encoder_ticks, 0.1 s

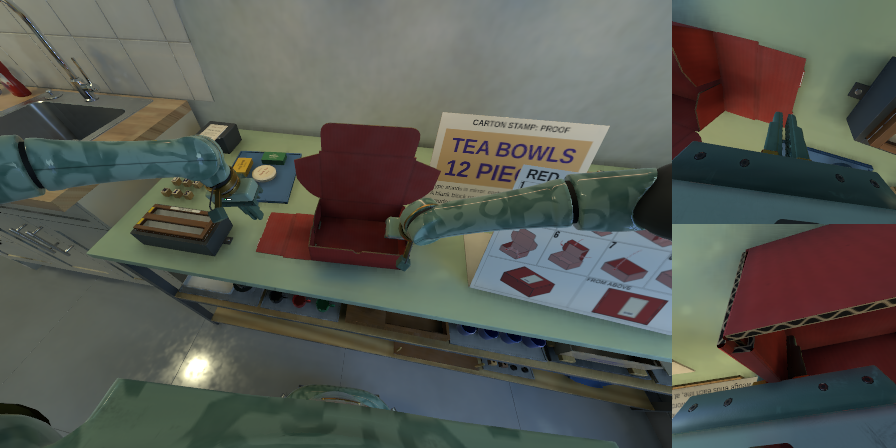R joints 97 27 -123 102 63 -67 117, 537 -138 25, 49 -2 -87, 2 100 0, 9. L joints 100 54 -112 100 106 -64 60, 520 258 85, 17 -21 -96, 7 98 -20, 6. Torso joints 310. Base. Head 6 52. Camera 151 8 539, 62 6 -78, 10 -100 0
3149,2360,645,3214,2770,1285,3384,9,3186,2661,779,3186,3260,1323,2732,6,310,0,0,2048,2113,2635

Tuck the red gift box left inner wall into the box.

3135,2357,643,3210,2740,1284,3403,7,3162,2682,791,3163,3278,1346,2665,0,309,0,0,2048,2112,2636
